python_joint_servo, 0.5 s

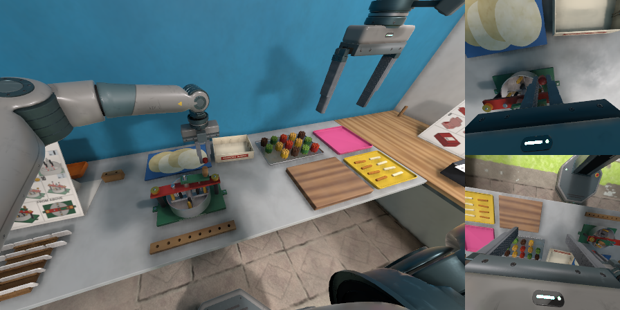R joints -6 129 23 108 -49 90 -152, 442 -428 418, 0 0 -100, 0 100 0, 128. L joints 103 8 -104 84 -76 79 73, 622 -47 151, 1 0 -100, 0 -100 0, 21. Torso joints 701. Base. Camera 135 -25 597, 72 -21 -67, -28 -96 0
right.servo_j([-0.104, 2.255, 0.402, 1.880, -0.847, 1.574, -2.651])
right.gripper.move(0.128)
left.servo_j([1.795, 0.132, -1.820, 1.463, -1.332, 1.376, 1.278])
left.gripper.move(0.021)
torso.move(0.701)
base.move(0.000, 0.000, 0.000)

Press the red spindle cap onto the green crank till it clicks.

right.servo_j([-0.105, 2.254, 0.401, 1.881, -0.849, 1.573, -2.651])
left.servo_j([1.925, 0.345, -1.792, 1.805, -1.267, 1.406, 1.394])
left.gripper.move(0.000)
torso.move(0.702)
